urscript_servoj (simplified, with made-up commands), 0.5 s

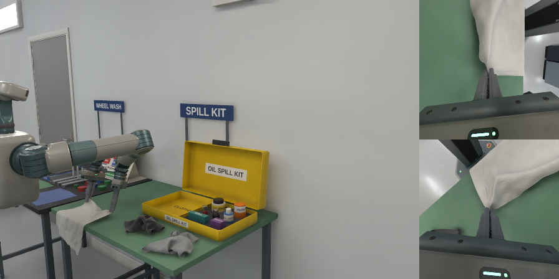R joints 97 19 -118 99 -67 68 -65, 498 -59 44, -32 0 -95, 67 70 -23, 2. L joints 73 39 -83 105 93 -97 -24, 498 191 44, -33 0 -95, -95 0 33, 3. Torso joints 731. Base. Camera -453 -1617 697, 73 66 -16, 67 -74 -1
right: servoj([1.6935, 0.3249, -2.0664, 1.7321, -1.1756, 1.1889, -1.1297])
right: rq_move(251)
left: servoj([1.2667, 0.6804, -1.4553, 1.8334, 1.6227, -1.6909, -0.4127])
left: rq_move(250)
set_torso([0.731])
set_base([0.000, 0.000, 0.0000])

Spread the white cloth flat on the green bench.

right: servoj([1.6777, 0.2751, -2.0664, 1.5163, -1.2690, 1.1796, -1.2406])
right: rq_move(255)
left: servoj([1.3049, 0.6065, -1.4687, 1.6196, 1.4845, -1.6200, -0.5622])
left: rq_move(248)
set_torso([0.732])
set_base([0.000, 0.000, 0.0002])
